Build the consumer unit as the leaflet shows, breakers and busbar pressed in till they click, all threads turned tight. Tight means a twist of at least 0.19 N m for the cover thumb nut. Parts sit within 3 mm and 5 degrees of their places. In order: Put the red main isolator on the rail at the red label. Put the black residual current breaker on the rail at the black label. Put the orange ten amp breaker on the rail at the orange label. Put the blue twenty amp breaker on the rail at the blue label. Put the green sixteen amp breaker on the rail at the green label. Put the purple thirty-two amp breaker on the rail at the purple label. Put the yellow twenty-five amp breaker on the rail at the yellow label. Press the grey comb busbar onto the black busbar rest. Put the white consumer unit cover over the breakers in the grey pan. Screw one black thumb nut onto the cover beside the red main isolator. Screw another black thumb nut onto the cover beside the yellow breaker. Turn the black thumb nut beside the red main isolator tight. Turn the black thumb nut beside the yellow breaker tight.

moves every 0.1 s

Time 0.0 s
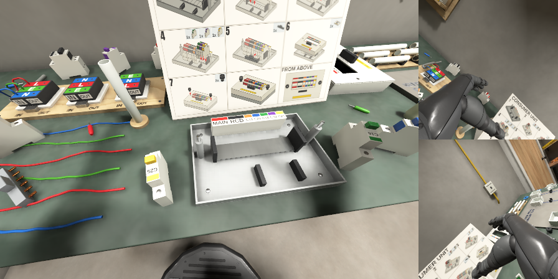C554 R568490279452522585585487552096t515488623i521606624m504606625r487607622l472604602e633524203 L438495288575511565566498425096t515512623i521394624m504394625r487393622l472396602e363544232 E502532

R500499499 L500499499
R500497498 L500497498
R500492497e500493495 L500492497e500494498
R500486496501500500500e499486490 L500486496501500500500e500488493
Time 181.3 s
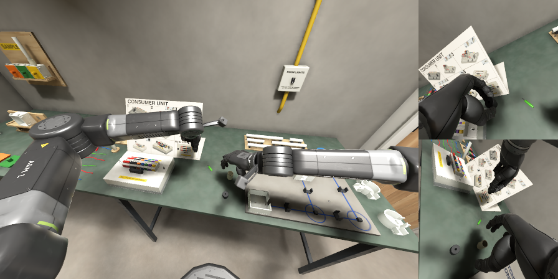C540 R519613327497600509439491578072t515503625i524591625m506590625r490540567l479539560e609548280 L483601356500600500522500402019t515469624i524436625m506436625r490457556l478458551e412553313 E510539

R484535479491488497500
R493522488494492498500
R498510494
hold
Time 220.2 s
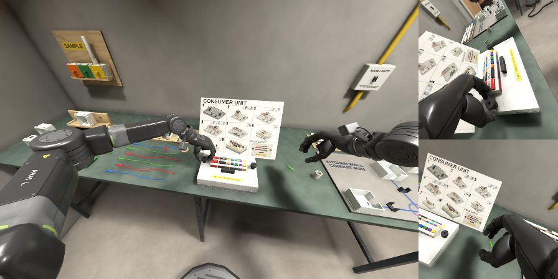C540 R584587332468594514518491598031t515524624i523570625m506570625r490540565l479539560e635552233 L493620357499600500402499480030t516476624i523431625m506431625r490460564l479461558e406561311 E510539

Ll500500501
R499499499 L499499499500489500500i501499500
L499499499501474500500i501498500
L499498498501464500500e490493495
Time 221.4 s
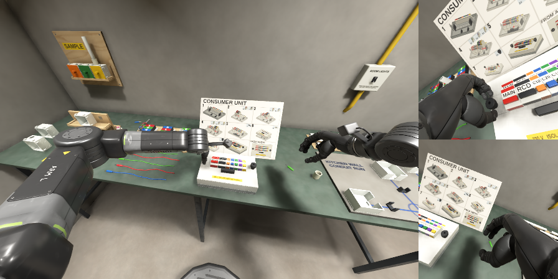C540 R584588332468594515518491598031t515524624i523570625m506570625r490540565l479539560e635552233 L493620357500600500509500400031t515476624i524430625m506430625r490460566l478461560e415562315 E510539

L499499499500457501500e537507511
L499499498500476501500
hold
hold
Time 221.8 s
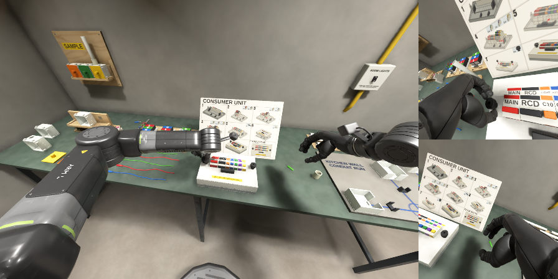C540 R583588332468594514518491598031t515524624i523570625m506570625r490540565l479539560e635552233 L492620357499600500538501408031t515476624i524430625m506430625r490460566l478461560e424564317 E510539

hold
L499500500t500497500i500502500m500502500
L499500501500501500500t500495500i500504500m500504500
Lt500495500i500504500m500504500
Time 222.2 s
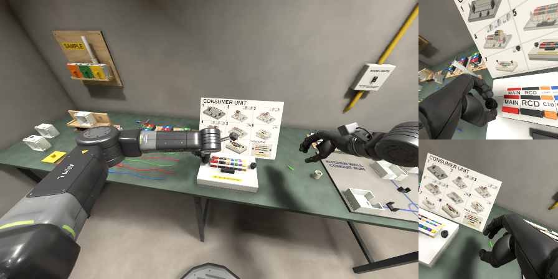C540 R584588332468594514518491598031t515524624i523570625m506570625r490540565l479539560e635552233 L493620357499600500538500407025t515473625i524433625m506433625r490460566l478461560e425564317 E510539

L498499500500502500500t500495500i500504500m500504500
Lt500500499i500504500m500504500
L498499499500503500500i500504500m500504500
L499499499500504500500t500496499i499500500m500500499
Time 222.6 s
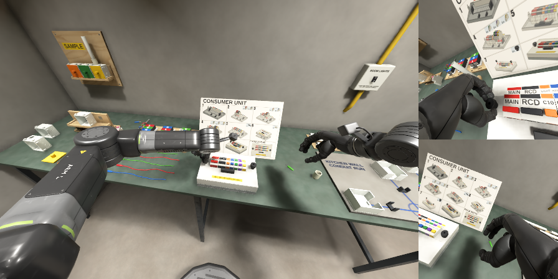C540 R584588332468594514518491598031t515524624i523570625m506570625r490540565l479539560e635552233 L492620357499600500535500406021t515474624i524437625m506437625r490460566l478461560e424564317 E510539

L499499499500507500500t501486497i499503498m500503498r500500499l501500498
L499499499500512500500t502478494i498508497m500507497r500500497
L499499500500517499500t502476492i498511496m500509496l501500497e484494496
L499498500500520499500t501477492r500500497
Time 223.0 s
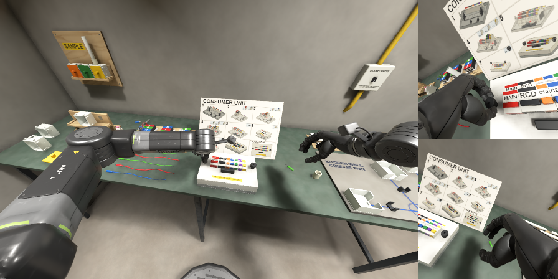C540 R584588332468594515518491598031t515524624i523570625m506570625r490540565l479539560e635552233 L492620357499600500518500402018t518470624i523437625m506438624r490460563l479461557e420564317 E510539

L499498501500522499500r500500497l501500498
L500498500500522500500t498477492m500508497r500500497l500500498
L500498500500521500500t496477492r500500497l500500498
L500498500500521500500
